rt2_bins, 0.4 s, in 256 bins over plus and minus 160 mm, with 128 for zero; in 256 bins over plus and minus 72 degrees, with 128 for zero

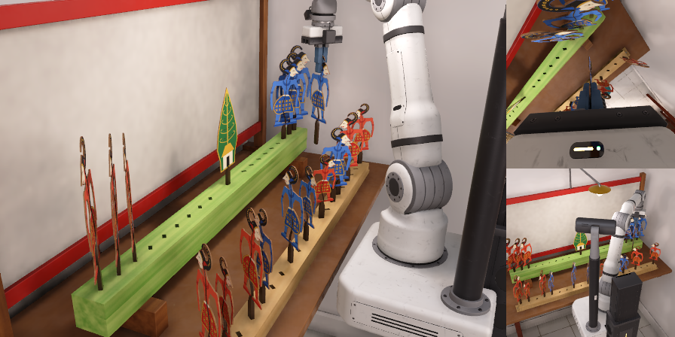R 428 -368 1167, 0 1 -100, -59 -81 -1, 2. Base. Camera -90 1073 1468, 42 -82 -38, -89 -46 0

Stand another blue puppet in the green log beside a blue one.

0 154 138 136 127 128 184 254 128 128 128
